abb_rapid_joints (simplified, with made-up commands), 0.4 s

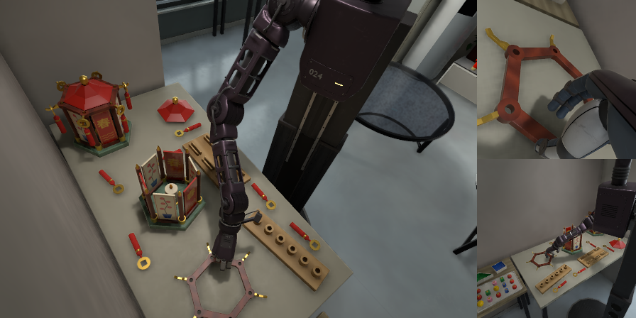R joints 30 15 -69 61 10 -33 44, 482 -14 41, 0 0 -100, 93 38 0, 33, tips 12 17 105, 20 62 105, 5 62 105, -8 34 55, -18 33 50. Torso joints 882. Base. Camera 764 79 910, -57 -24 -78, -53 84 12
MoveAbsJ [30.1,14.9,-69.3,60.7,9.8,-33.0,44.4], v10, fine, tool0;
g_MoveTo 32.9;
Set_thumb [12.1,16.9,104.6];
Set_index [19.9,62.4,105.2];
Set_middle [5.2,62.3,105.1];
Set_ring [-8.2,33.9,55.0];
Set_little [-17.9,32.9,49.6];
Set_torso [881.6];
Set_base [0.0,0.0,0.0];

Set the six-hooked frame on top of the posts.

MoveAbsJ [29.4,10.1,-68.4,49.0,6.5,-25.8,45.0], v150, fine, tool0;
g_MoveTo 32.8;
Set_thumb [12.3,16.7,104.6];
Set_index [19.9,62.5,105.2];
Set_ring [-8.2,33.9,55.2];
Set_little [-17.7,32.9,49.6];
Set_base [0.0,0.1,0.0];
